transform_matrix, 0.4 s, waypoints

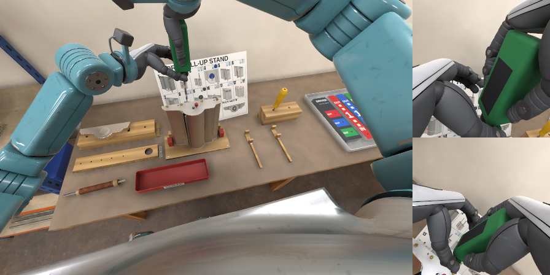R 504 -43 423, 4 0 -100, 100 -2 4, 36, tips 14 20 124, 24 71 125, 6 71 125. L 522 -42 377, 0 -87 -50, -100 1 -1, 77, tips 15 0 124, 24 -92 125, 7 -92 125. Base. Camera 118 -17 626, 53 -13 -84, -24 -97 0
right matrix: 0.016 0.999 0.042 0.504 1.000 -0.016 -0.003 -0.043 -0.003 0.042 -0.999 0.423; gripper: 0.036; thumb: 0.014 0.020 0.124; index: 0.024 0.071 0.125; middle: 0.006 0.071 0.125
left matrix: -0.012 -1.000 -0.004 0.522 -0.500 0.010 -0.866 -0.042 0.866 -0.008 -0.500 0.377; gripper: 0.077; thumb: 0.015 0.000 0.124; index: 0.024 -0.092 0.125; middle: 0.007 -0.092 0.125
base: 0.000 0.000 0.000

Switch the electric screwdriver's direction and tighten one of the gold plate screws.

right matrix: 0.016 0.999 0.039 0.503 1.000 -0.016 -0.004 -0.043 -0.003 0.039 -0.999 0.424; gripper: 0.021; thumb: 0.017 0.051 0.115; index: 0.022 0.054 0.120; middle: 0.006 0.056 0.120
left matrix: -0.012 -1.000 -0.004 0.512 -0.500 0.009 -0.866 -0.032 0.866 -0.008 -0.500 0.377; gripper: 0.072; thumb: 0.015 -0.005 0.125
